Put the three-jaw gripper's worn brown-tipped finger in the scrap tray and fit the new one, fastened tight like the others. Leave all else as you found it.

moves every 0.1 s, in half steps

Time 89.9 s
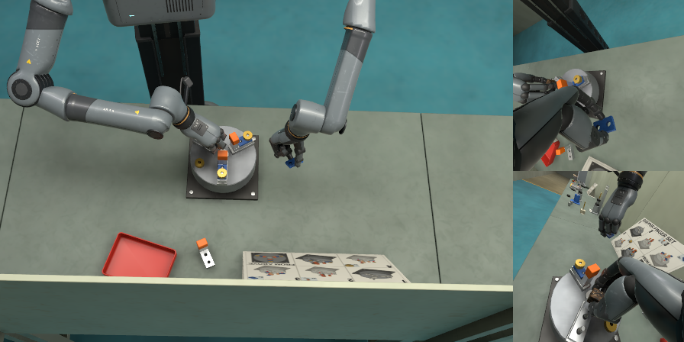C566 R490866435511598518586500449018t517527624i525561625m506561625r487540567e374819444 L545859416522586453565452442010t516473624i525437625m506455563r486457556e577760489

Rt501517496i500494498m500491497r500500497
Rt502517495i499492497m500491496r500500497
Rt502517495m500491496r500500497
Ri499492497r500500497
R500494500r500500497
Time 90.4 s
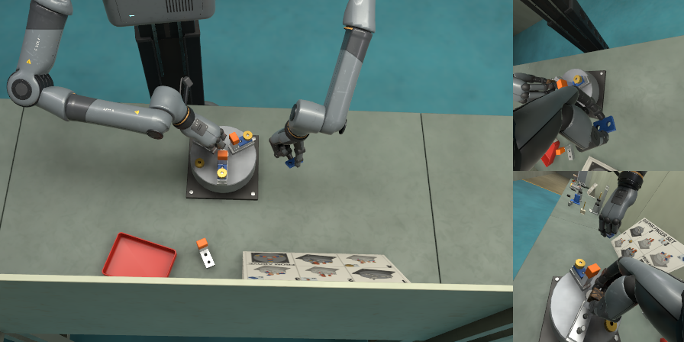C566 R490867435511598518586500449015t517529623i525561624m506560624r487540562e374819444 L545859416522586453565452442010t516473624i525437625m506455563r486457556e577760489

R500484500r500500497
R500476500
R500476500t502517495r500501497
R500472500
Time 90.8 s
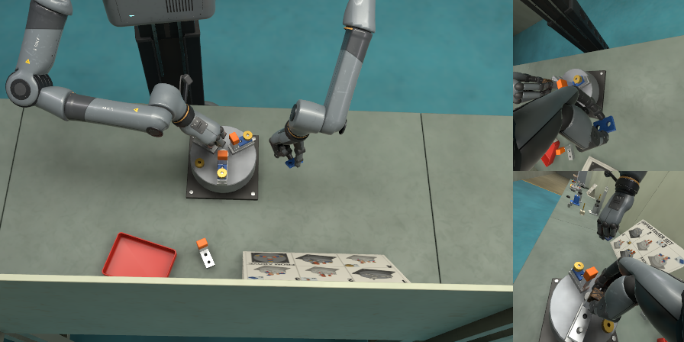C566 R490863435511598518586500449015t517529623i525561624m506560624r487541559e374817443 L545859416522586453565452442010t516473624i525437625m506455563r486457556e577760489

R500468500
R500468500r500501499
R500468500
R499474502
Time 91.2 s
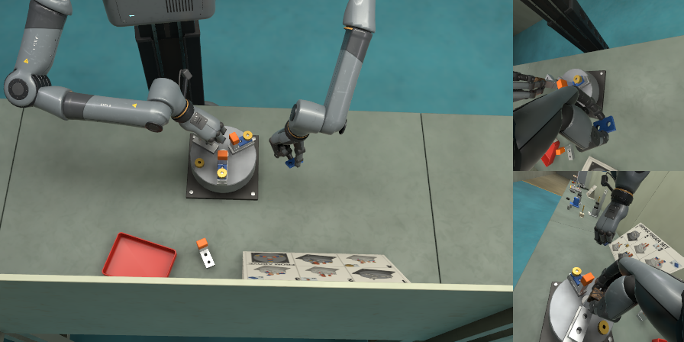C566 R490857435511598518586500449015t517529623i525561624m506560624r487542557e374815441 L545859416522586453565452442010t516473624i525437625m506455563r486457556e577760489

hold
R500496500
hold
hold
